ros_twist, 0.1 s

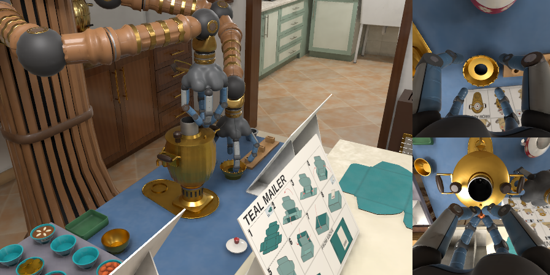R 699 -8 1025, -3 0 -100, 71 70 -2, 12, tips 0 -16 178, 16 0 179, 0 16 178, -15 0 179. L 670 215 773, 0 0 -100, -63 77 0, 112, tips 0 66 179, 66 0 179, 0 -66 179, -66 0 179. Base. Camera 1306 -900 1504, -50 74 -45, 83 55 -2

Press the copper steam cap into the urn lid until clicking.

right_twist: {linear: {x: 0.014, y: -0.004, z: -0.072}, angular: {x: -0.05, y: 0.55, z: 0.00}}
right_gripper: {position: 0.000}
right_thumb: {thumb_x: 0.000, thumb_y: 0.000, thumb_z: 0.000}
right_index: {index_x: 0.000, index_y: 0.000, index_z: 0.000}
right_middle: {middle_x: 0.000, middle_y: 0.000, middle_z: 0.000}
right_ring: {ring_x: 0.000, ring_y: 0.000, ring_z: 0.000}
left_twist: {linear: {x: 0.000, y: 0.000, z: 0.000}, angular: {x: 0.00, y: 0.00, z: 0.00}}
left_gripper: {position: 0.112}
left_thumb: {thumb_x: 0.000, thumb_y: 0.000, thumb_z: 0.000}
left_index: {index_x: 0.000, index_y: 0.000, index_z: 0.000}
left_middle: {middle_x: 0.000, middle_y: 0.000, middle_z: 0.000}
left_ring: {ring_x: 0.000, ring_y: 0.000, ring_z: 0.000}
cmd_vel: {linear: {x: 0.000, y: 0.000}, angular: {z: 0.00}}
